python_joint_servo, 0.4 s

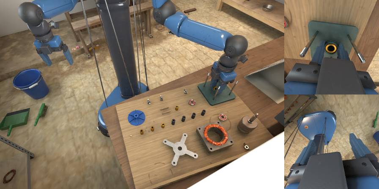R joints 12 -35 138 0 -103 -12, 215 -245 158, 0 0 -100, 0 -100 0, 94. L joints 45 1 90 0 -91 -123, 338 472 51, 0 0 -100, -98 -21 0, 37. Torso joints 801. Base. Camera 812 155 635, -62 -3 -79, 3 100 -6
right.servo_j([0.215, -0.617, 2.411, 0.002, -1.793, -0.215])
right.gripper.move(0.094)
left.servo_j([0.782, 0.023, 1.572, 0.000, -1.594, -2.146])
left.gripper.move(0.037)
torso.move(0.801)
base.move(0.000, 0.000, 0.000)

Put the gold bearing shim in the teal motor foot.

right.servo_j([0.217, -0.617, 2.411, 0.002, -1.794, -0.217])
left.servo_j([0.782, 0.019, 1.613, 0.000, -1.630, -2.146])
left.gripper.move(0.039)
